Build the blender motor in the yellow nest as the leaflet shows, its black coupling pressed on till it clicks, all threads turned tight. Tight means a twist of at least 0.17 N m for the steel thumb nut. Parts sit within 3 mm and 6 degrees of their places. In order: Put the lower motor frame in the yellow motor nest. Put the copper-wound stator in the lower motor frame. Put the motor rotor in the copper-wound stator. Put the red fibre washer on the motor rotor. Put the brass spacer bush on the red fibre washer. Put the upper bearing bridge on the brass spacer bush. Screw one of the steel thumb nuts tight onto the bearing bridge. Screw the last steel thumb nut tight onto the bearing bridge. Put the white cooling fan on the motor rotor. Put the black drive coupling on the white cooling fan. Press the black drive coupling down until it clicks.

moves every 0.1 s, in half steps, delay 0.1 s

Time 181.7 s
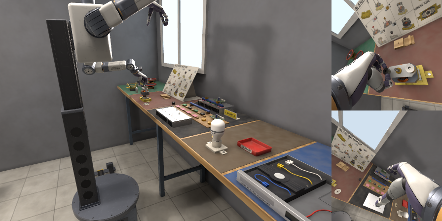C519 R485467588500600500591500541096t515488623i521606624m504606625r487607622l472604602e499434504 L448582661499600504431502428008t517469606i518437608m507456569r490459563l479460556e348536638

Lt498491496i502509496
Lt498490496i503510496
Lt497490496i503510496
Lt498489496i503511496
Lt499489496
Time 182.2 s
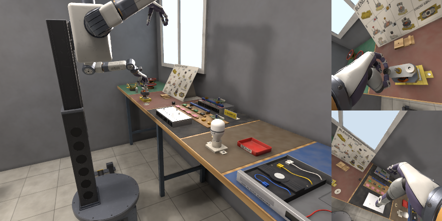C519 R485467588500600500591500541096t515488623i521606624m504606625r487607622l472604602e499434504 L448582661499600504431502428006t512468606i523438608m507456569r490459563l479460556e348536638

Lt500489496
Lt498498500i502502500
Lt497500500i502499500
Lt496502499i503497499
Lt499502499
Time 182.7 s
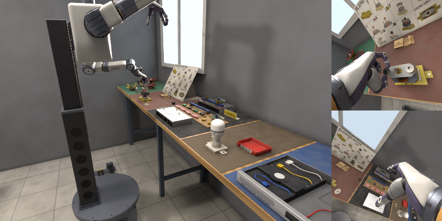C519 R485467587500600500591500541096t515488623i521606624m504606625r487607622l472604602e499434504 L448582661499600504431502428004t506467607i529440608m507456569r490459563l479460556e348536638

Lt504503500i497496500
Lt510504500i492495500
Lt511504500i489496500
Lt509501500i492499500
Lt504497499i496504499
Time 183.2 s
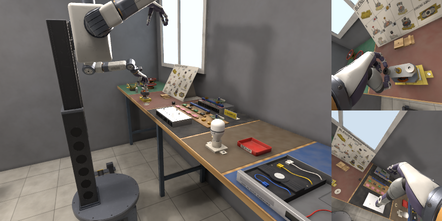C519 R485467588500600500591500541096t515488623i521606624m504606625r487607622l472604602e499434504 L448582661499600504431502428012t515471606i520433607m507456569r490459563l479460556e348536638

Lt502492498i500509498
Lt501490497i501511497
Lt499491497
Lt498491497i502509497
Li503509496
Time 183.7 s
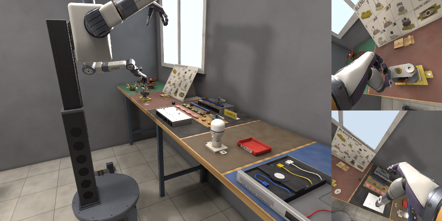C519 R485467588500600500591500541096t515488623i521606624m504606625r487607622l472604602e499434504 L448582661499600504431502428007t517469606i518437608m507456569r490459563l479460556e348536638

Lt497491496i503510496
Lt497490496i502510496
Lt497489496i502510496
Li502511496
Lt500488496
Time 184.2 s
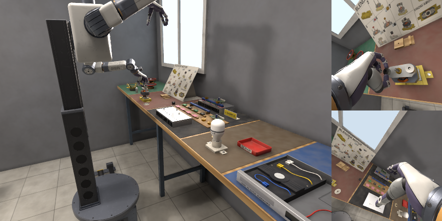C519 R485467587500600500591500541096t515488623i521606624m504606625r487607622l472604602e499434504 L448582661499600504431502428006t511468607i524438608m507456569r490459563l479460556e348536638

Lt501488496
Lt498499499i502500499
Lt496502499i503498499
Li503497500
Lt501503500i499496500
